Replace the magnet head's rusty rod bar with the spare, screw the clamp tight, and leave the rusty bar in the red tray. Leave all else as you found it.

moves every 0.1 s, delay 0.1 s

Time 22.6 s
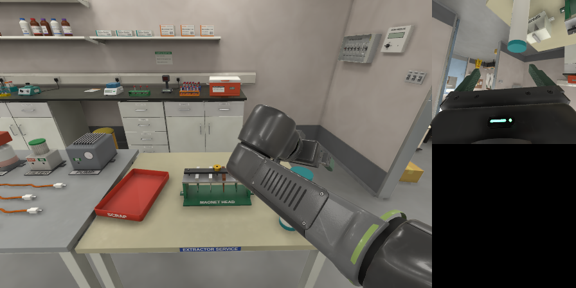C528 R560569353562560550428519567110e553522239

hold
R499500501500501501500
R498500503501502502500
R496501506503504504500
R494501508504507507500
R492501510505510509500
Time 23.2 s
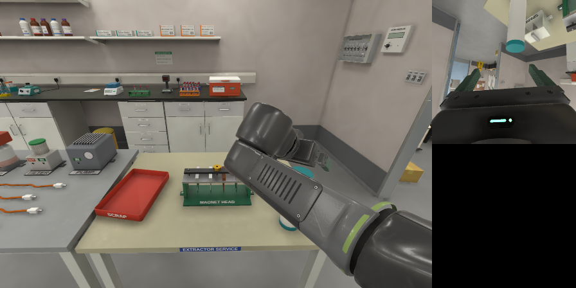C528 R559569355562561549430514570110e553522241

R490502511506511510500
R489502512507512511500
R489502513507512512500
R490502513507512511500
R490502513506513510500
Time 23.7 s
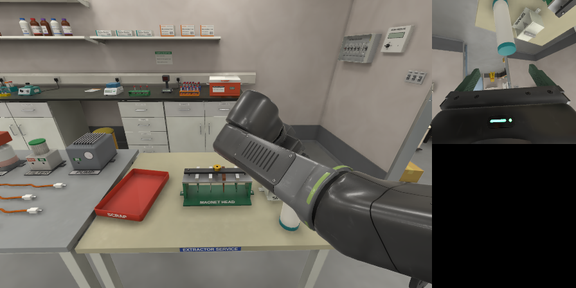C528 R553570361559568544447492584110e549519249

R489502513506513511500
R488502513506513511500
R489503512506513510500
R489503513506513510500
R489503513506513510500
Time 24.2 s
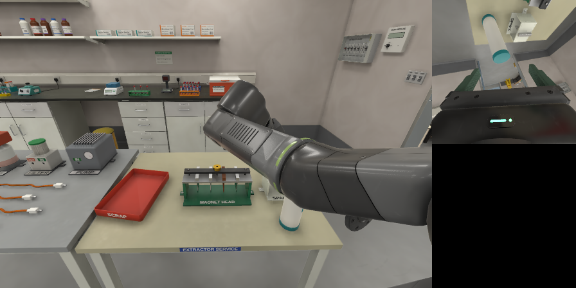C528 R547572368555575538473473592110e544517259

R489503513506514510500
R489503512505514510500
R489504512505514510500
R488504513505514510500
R488504513505514510500
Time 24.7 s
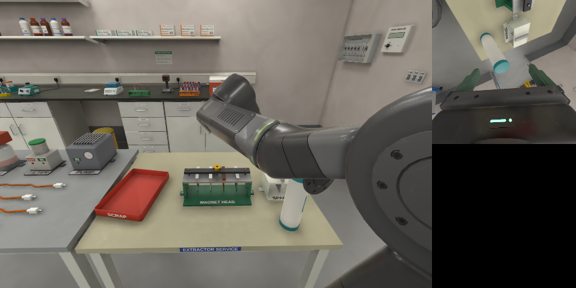C528 R540574375549581532504461592110e539517269

R489504513505514509500
R489504513505515509500
R488504513504515509500
R488505513504514509460
R489505512504515509460
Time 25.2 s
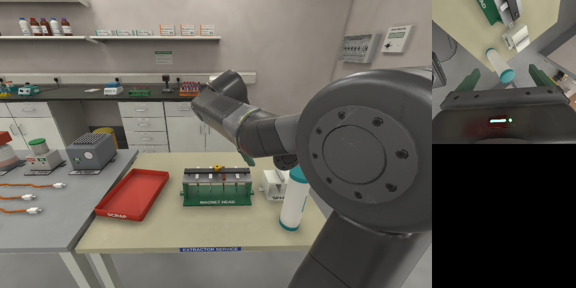C528 R534576381543586526533457584110e534517279

R489505512504515509460
R488505513503515509460
R488505513503515509472
R489506513503516508500
R489506513503516508500
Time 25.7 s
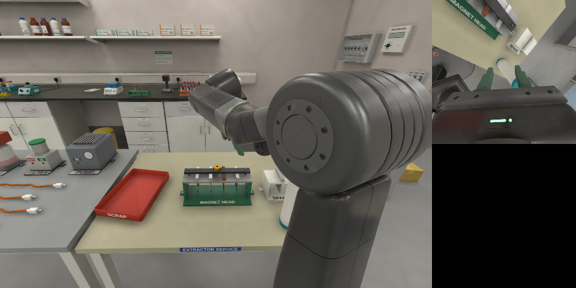C528 R527579390534592520565461565047e530518288

R488506513503515508500
R488506512502516508500
R488506512501516508500
R488507513501516508500
R488507513502516507500
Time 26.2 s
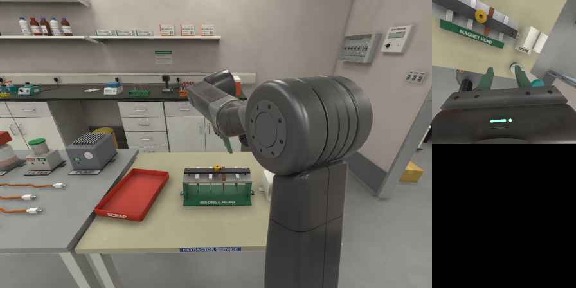C528 R520583397526596514587471541047e526521298

R488507513502516507500
R487507513501516507500
R487508514500516507500
R487508514500517507500
R488508513500517507500
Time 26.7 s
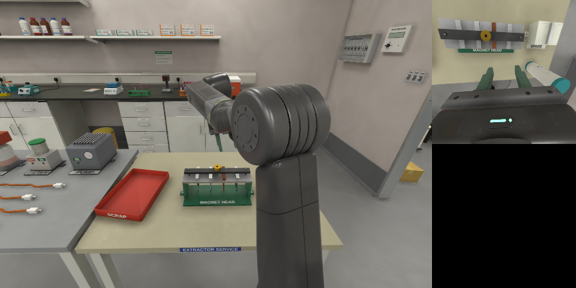C528 R512587405517598509598482511047e523525308

R487508513500516507500
R487508513499516507500
R487509513498517506500
R487509514498517506500
R488508512499515505500
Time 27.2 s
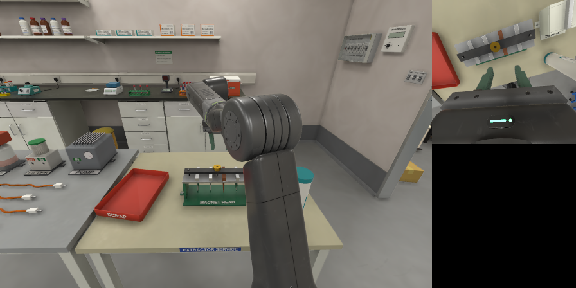C528 R505592413507600503598494479047e519531319

R490507510499513505500
R492505507499510504500
R495503505499507503500
R498501502
R499500500500501500500
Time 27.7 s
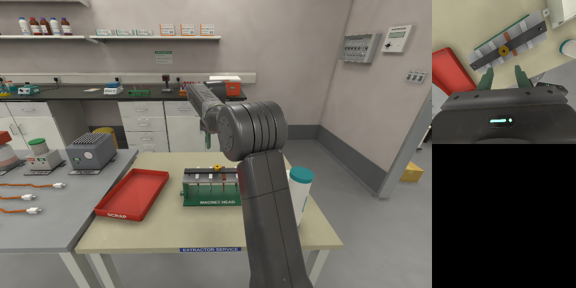C528 R500596417500600500592500461047e517535326

hold
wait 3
R501499498
hold
R501498498
R501499498
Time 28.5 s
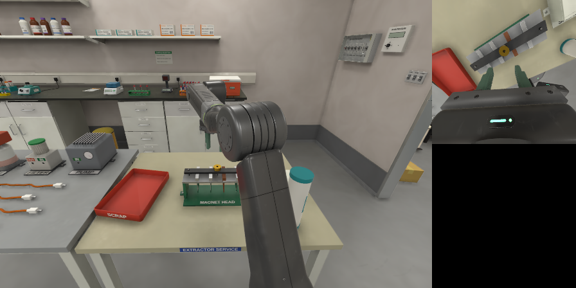C528 R500596417500600500592500460047e517535326

R501499498
hold
hold
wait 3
R501502500500502500500
R501505500500505500500
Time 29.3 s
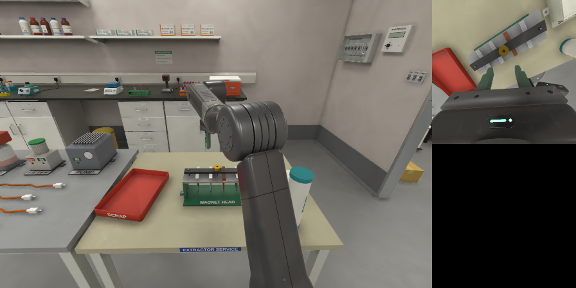C528 R500595417500600500592500460047e517535326

R502510501500509500500
R502514503501513500500
R503518504501516500500
R503520504500518500500
R503521504500519501500
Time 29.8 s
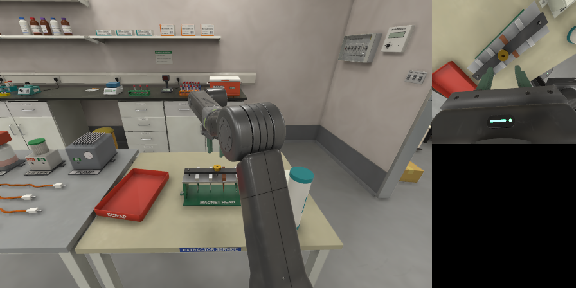C528 R501603419501600500580500440047e517536328

R503521504500518500500
R503518503500516500500
R503515503501514500500
R503511502500510500500
R501507501500509500500
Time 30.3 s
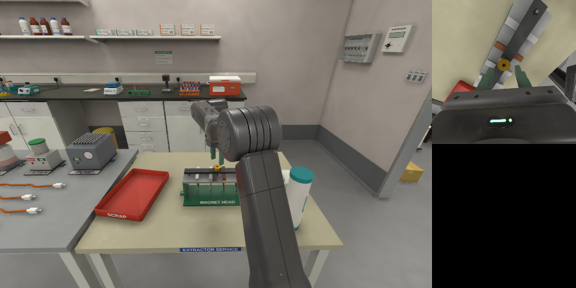C528 R503614422500600500559500419047e517539331

R500503500500517500500
R500500499501527500500
R501498499501534500500
R501498498500537500500
R500499499500539500500
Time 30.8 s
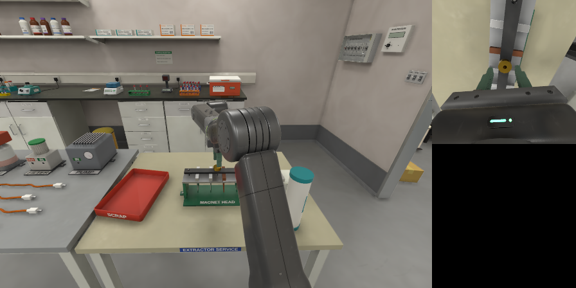C528 R503615422500600500517500401047e517539332

R500499499500539500500
R500499499500539500500
R501499498500538500500
R501499498500534500500
R500499499501528500500
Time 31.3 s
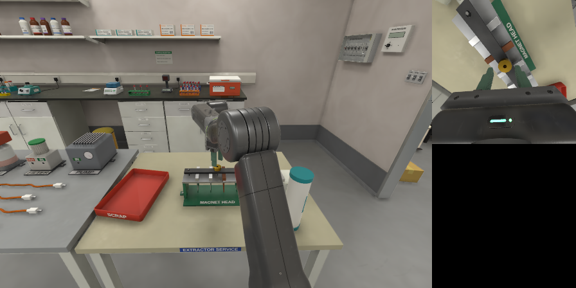C528 R503615422500600499447500415047e517540332

R500499499501516500500
R500499499500506500500
hold
hold
hold
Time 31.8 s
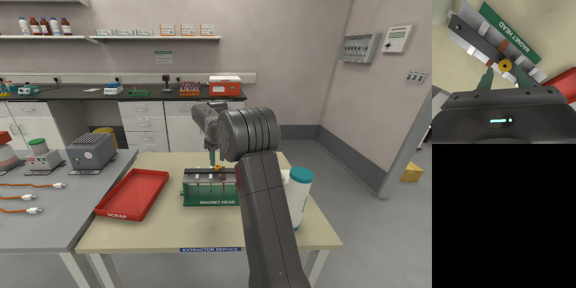C528 R503615422500600500431500428047e517540332

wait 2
R500504497
R500509497
R500512497
R500514498
R500512498
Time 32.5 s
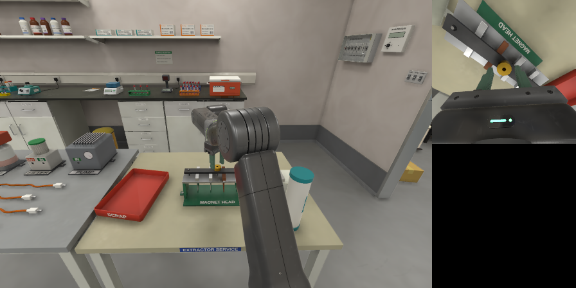C528 R503619422500600500431500428047e517540332

R501510498
hold
hold
R500499499
hold
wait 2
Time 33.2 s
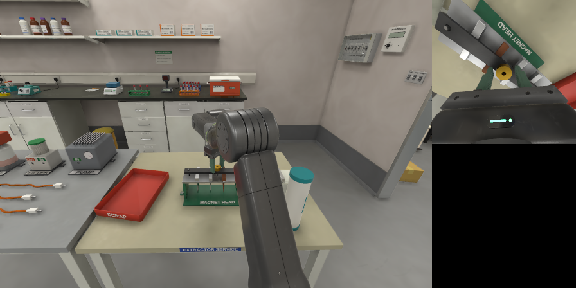C528 R503623421500600500431500428047e516540333

R500499499500500500460
R500499499500500500460
R500499499500500500460
R501499499500500500461
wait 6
R500499499500490500500
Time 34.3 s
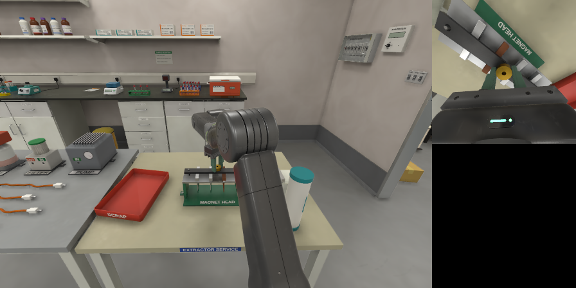C528 R503623422500600500431500428033e516540333

R500499499500478500500
R500499499500465500500
R500499499500454500500
R500499499500450500500
R500499499500449500500
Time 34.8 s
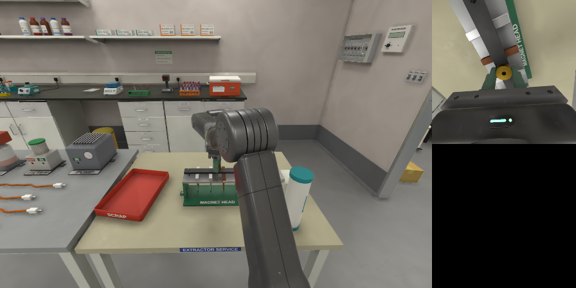C528 R503623422501600500483500401033e516540333

R500499499500448500500
R500499499500448500500
R500499499500448500500
R500499498500448500500
R500499498500449500500
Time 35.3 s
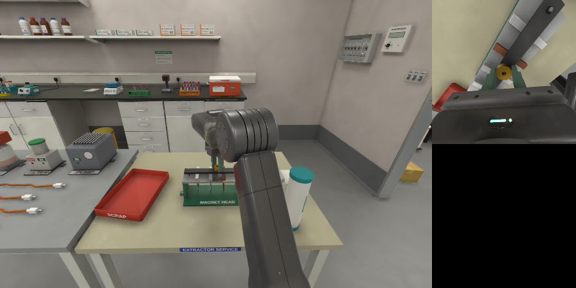C528 R503623422500600500572500431033e516540333

R500499498500449500500
R501499498500448500500
R501499498500448500500
R500499498500448500500
R500499498500448500500
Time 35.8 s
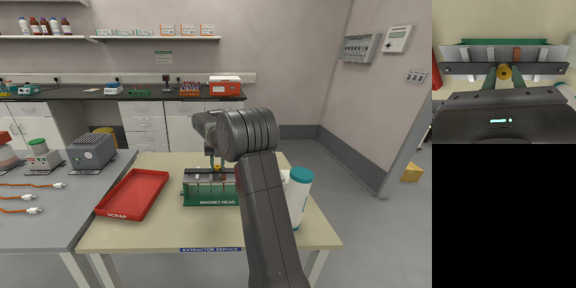C528 R503623422500600501598500521033e517540333

R500499498500449500500
R500499498500449500500
R501499498500448500500
R501499498500448500500
R501499498500448500500
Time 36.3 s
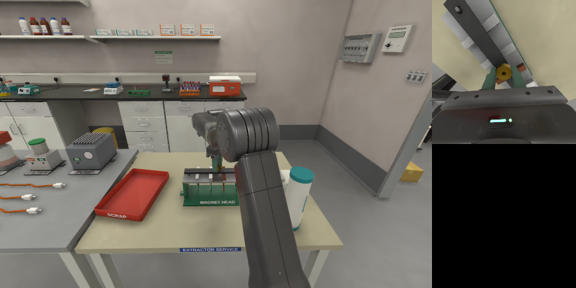C528 R503623421500600500538500593033e517540333

R501499498500448500500
R501499499500449500500
R501499499500449500500
R501499499500448500500
R501499499500448500500
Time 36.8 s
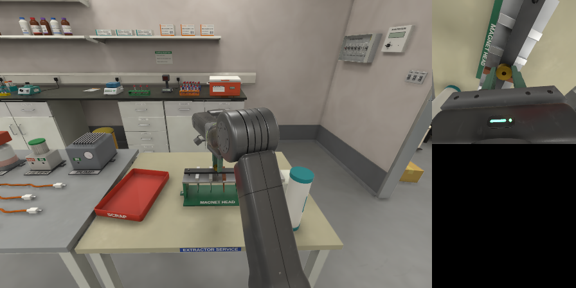C528 R503623422500600500444500583033e517540333

R501499499500448500500
R501499499500449500500
R501499499500449500500
R500499499500452500500
R500499499500470500500
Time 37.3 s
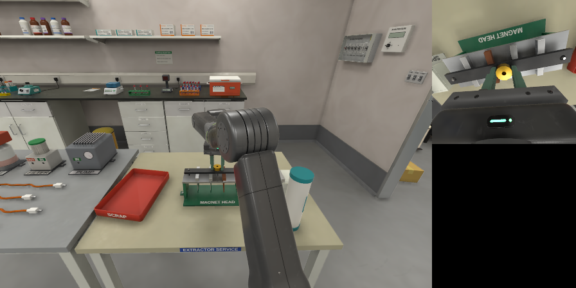C528 R503623422500600499401500511033e517540333

R500499499500489500500
hold
hold
R501499499500500500510
hold
hold
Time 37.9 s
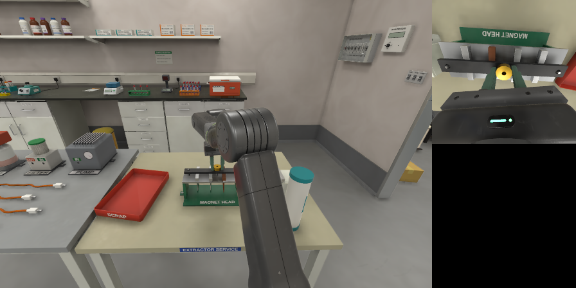C528 R503623422500600499401500483033e516540333

hold
R500499498500504500500
R500499498500523500500
R500499499501543500500
R500499499501553500500
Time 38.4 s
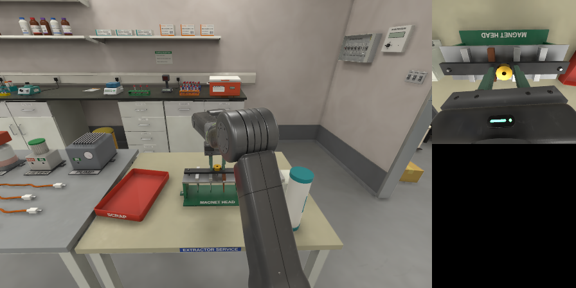C528 R503623421500600499400500498043e516540333

R500499499500554500500
R500499499500554500500
R501499499500555500500
R501499498500555500500
R500499498500554500500
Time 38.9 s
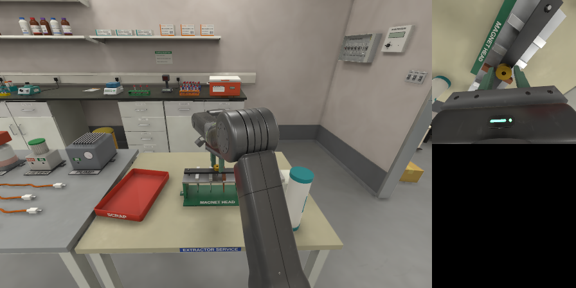C528 R503623422500600500445500584043e516540333

R500499499500554500500
R500499499500555500500
R501499499500555500500
R500499499500554500500
R500499499500554500500
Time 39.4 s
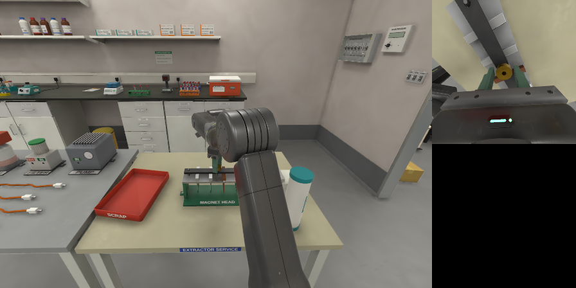C528 R503623422500600500544500590043e516540333

R500500499500554500500
R501499498500554500500
R501499498500555500500
R501499499500555500500
R500499499500554500500
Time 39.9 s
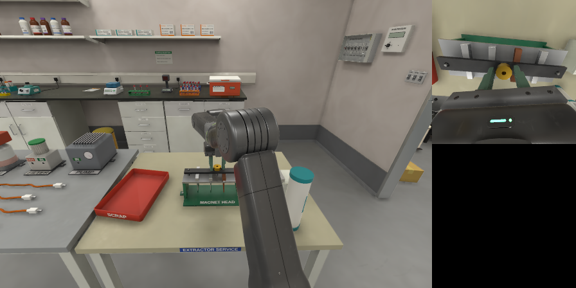C528 R503623421500600500600500509043e516540333

R500499499500554500500
R500499499501555500500
R500500499501555500500
R500499498500554500500
R501499498500554500500
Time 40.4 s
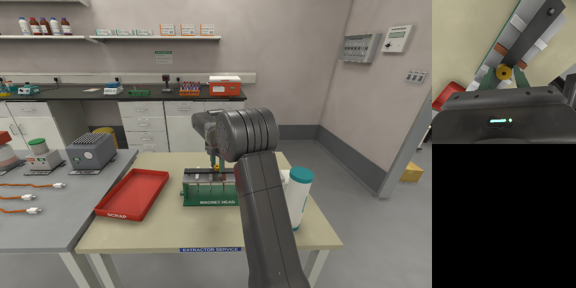C528 R503623422500600500559500419043e516540333

R501499499500554500500
R500499499500555500500
R500499499500555500500
R500499499501554500500
R501499499501550500500
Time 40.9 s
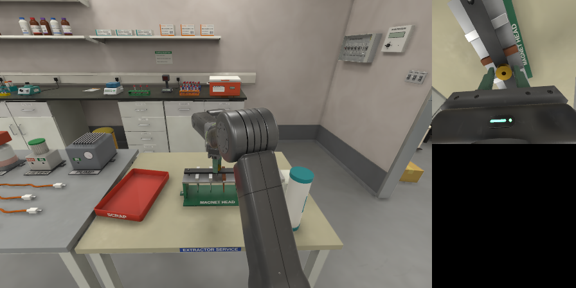C528 R503623421500600499461500408043e516540333

R500499499500532500500
hold
hold
R501499498500500500460
R501499498500500500460
R500499499501500500460
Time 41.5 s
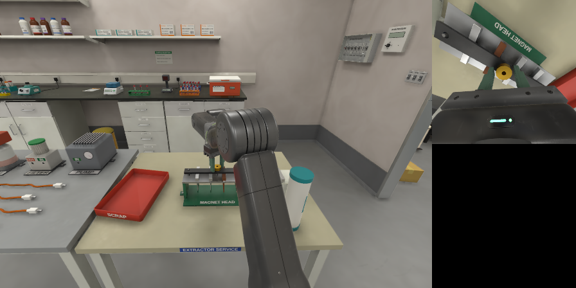C528 R503623421500600499423500437043e516540333

hold
R500499499500500500490
R500499499500500500490
R500499499501496500490
R500499499500477500500
R500499499500457500500
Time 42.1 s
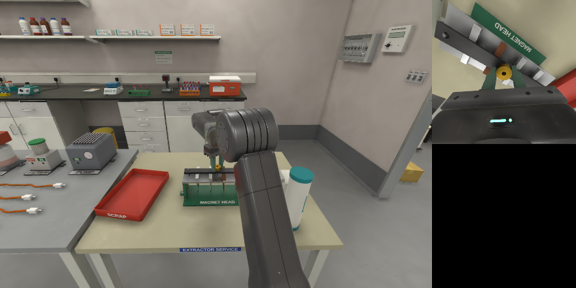C528 R503623421500600500424500435033e516540333

R500499499500447500500
R500499499500445500500
R500499499500446501500
R500499499500446501500
R500499499500445501500
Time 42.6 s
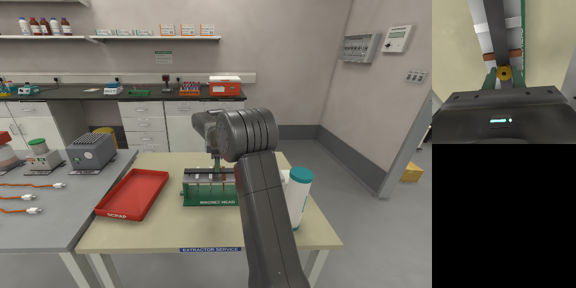C528 R503623422501600500507500400033e516540333

R500499498500445501500
R500499498500446500500
R500499498500446500500
R500499498500446500500
R500499498500445500500
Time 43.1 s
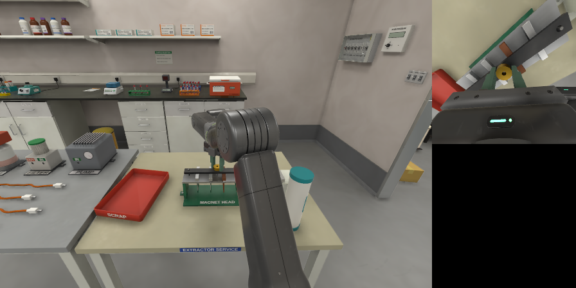C528 R503623422500600500589500454033e516540333

R500499498499445500500
R500499498499446500500
R501499498499446500500
R501499498500445500500
R501499498500445500500
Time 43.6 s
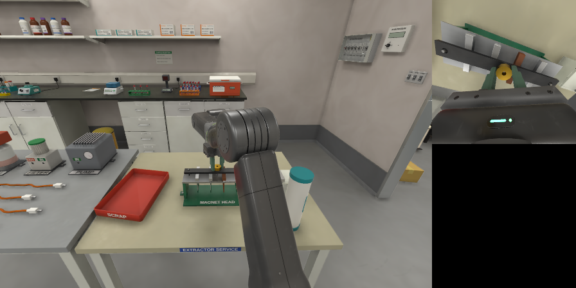C528 R503623422500600501585500553033e516540333

R501499498500446500500
R501499498500446500500
R501499498500445500500
R501499498500445499500
R501499498500446499500
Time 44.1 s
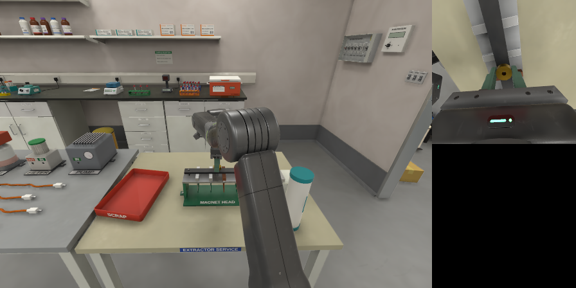C528 R503622422499600500498500600033e517540333

R501499499500446500500
R501499499500446500500
R501499499500445500500
R501499499500445500500
R501499499500446500500
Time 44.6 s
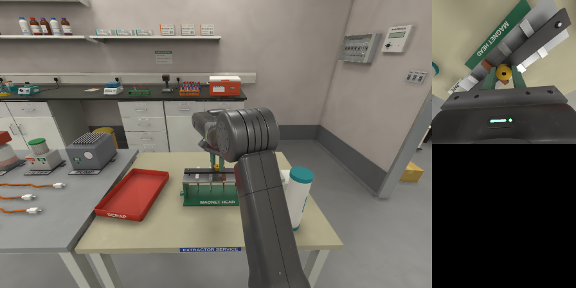C528 R503622421500600500414500550033e517540333

R501499499500450500500
R501499499501468500500
hold
R500499499500498500500
hold
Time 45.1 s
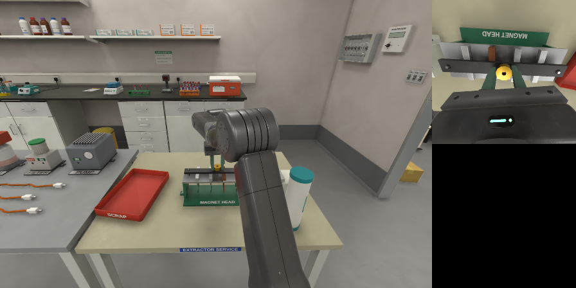C528 R503622421500600500401500484033e517540333

hold
R501499499500500500510
hold
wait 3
R500499499
R500499499500504500500
